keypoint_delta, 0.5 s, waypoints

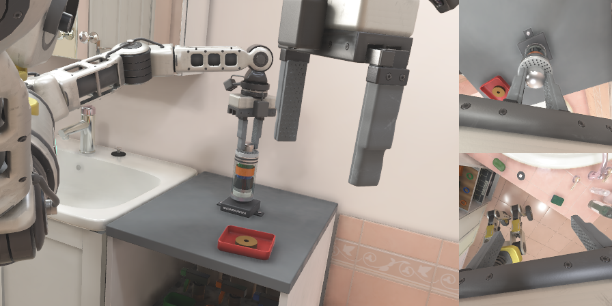R 85 89 368, 0 100 0, 36 0 -93, 110. L 75 279 1091, 0 100 0, 86 0 52, 29. Base. Camera 453, 3 27 96, 99 -11 0

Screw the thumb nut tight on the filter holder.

R500500500 L500500499476500463525500536 B500500500
